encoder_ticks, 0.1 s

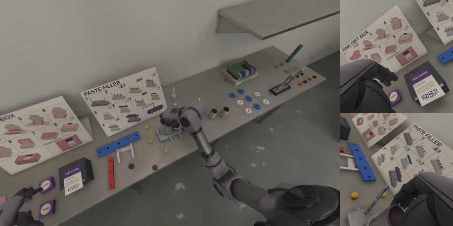R joints 9 6 118 28 -88 -20, 501 -217 127, 7 10 -99, 85 51 11, 35, tips 14 19 124, 22 70 125, 5 70 125, -12 43 55, -28 40 51. L joints 2 39 134 31 -92 26, 443 359 216, 0 0 -100, -100 0 0, 96, tips 15 12 123, 26 -105 124, 5 -106 125, -16 -106 122, -40 -102 103. Torso joints 527. Base. Head -34 58. Camera 217 -39 776, 44 -30 -85, -56 -83 0
2152,2111,3387,2364,1050,1817,35,14,19,124,22,70,125,5,70,125,-12,43,55,-28,40,51,2074,2494,3577,2404,999,2347,96,15,12,123,26,-105,124,5,-106,125,-16,-106,122,-40,-102,103,527,0,0,2048,1662,2707

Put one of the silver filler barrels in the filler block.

2166,2086,3375,2324,1021,1800,20,18,54,113,22,51,120,5,52,119,-12,42,56,-28,40,51,2074,2493,3577,2404,998,2347,96,15,12,123,26,-105,124,5,-106,125,-16,-106,122,-40,-102,103,527,0,0,2048,1662,2707
